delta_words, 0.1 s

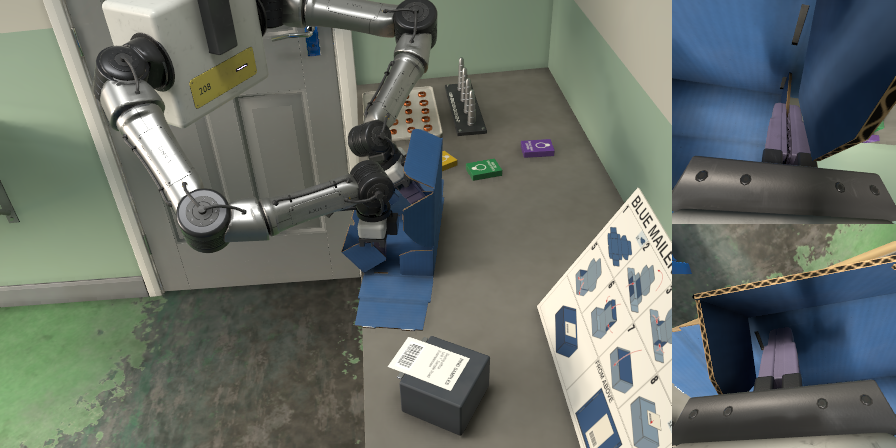R -12 919 1140, 0 100 2, 19 -2 98, 0. L 85 894 1300, 54 84 -11, 20 -1 98, 2. Base. Camera 1776, -6 59 80, 99 11 0

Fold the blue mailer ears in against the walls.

R right 18 down 8 near 3 tipaway 0 open 1 L left 1 down 3 near 1 tipaway 0 close 2 B500500500
